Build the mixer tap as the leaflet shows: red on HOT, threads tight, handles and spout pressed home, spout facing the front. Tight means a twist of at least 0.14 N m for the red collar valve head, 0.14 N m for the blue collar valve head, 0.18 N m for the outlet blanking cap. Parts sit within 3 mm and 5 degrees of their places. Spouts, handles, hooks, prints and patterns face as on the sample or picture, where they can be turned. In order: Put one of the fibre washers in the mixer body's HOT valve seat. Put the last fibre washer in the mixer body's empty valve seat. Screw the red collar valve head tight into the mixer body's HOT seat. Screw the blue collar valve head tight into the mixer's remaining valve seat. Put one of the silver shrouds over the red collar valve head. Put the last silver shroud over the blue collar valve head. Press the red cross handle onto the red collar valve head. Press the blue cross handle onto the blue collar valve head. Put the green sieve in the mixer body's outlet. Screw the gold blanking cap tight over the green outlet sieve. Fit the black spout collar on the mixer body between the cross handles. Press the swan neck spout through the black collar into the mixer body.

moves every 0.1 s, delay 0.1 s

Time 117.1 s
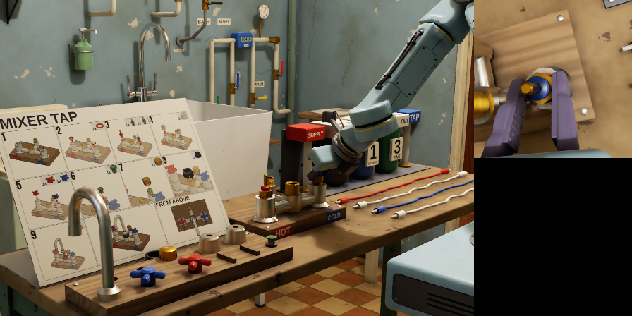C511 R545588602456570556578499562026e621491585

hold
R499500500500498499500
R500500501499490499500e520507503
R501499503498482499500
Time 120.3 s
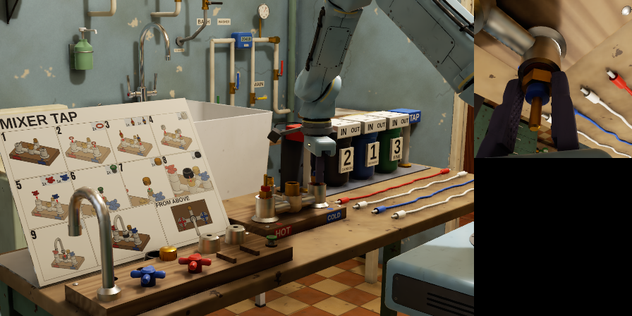C511 R543590602500600500485500599024e560478550

hold
hold
hold
hold
R502500500500524500500
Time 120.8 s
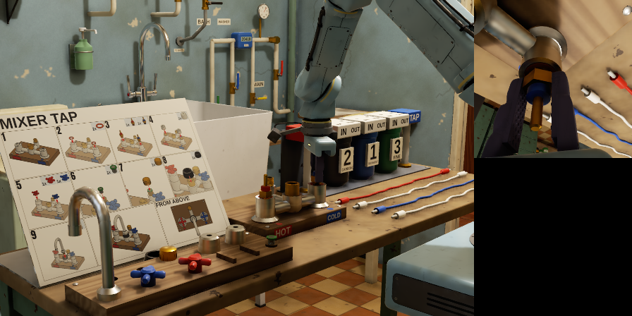C511 R543590602501600500485501599023e560478550

R505500499500548500500
R505500498501557500500
R505500497501555500500
R504500496500557500500
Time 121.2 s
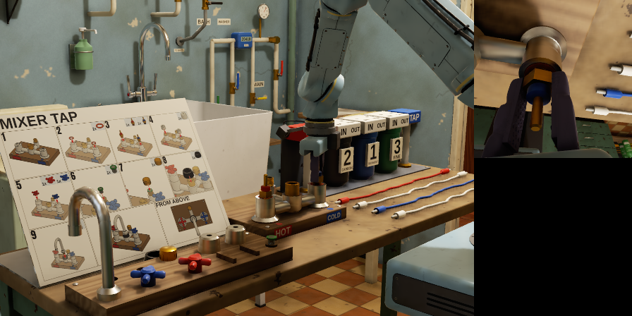C511 R545590602500600500548500588023e556479547

R504500495500557500500
R502500494501556500500
R501500494500555500500
R500500493500554500500
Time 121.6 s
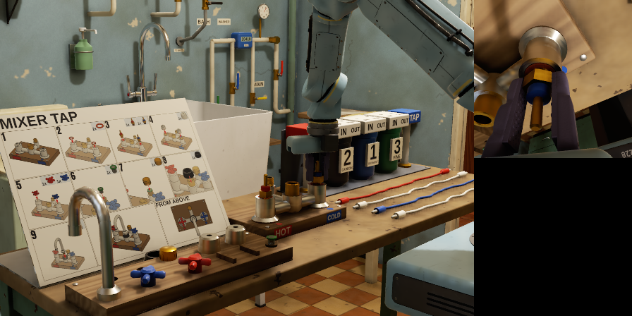C511 R546590600501600500595500532023e550482542

R499500493500554500500
R498500494500553500500
R497500494500551500500e485510486
R496500495501550500500
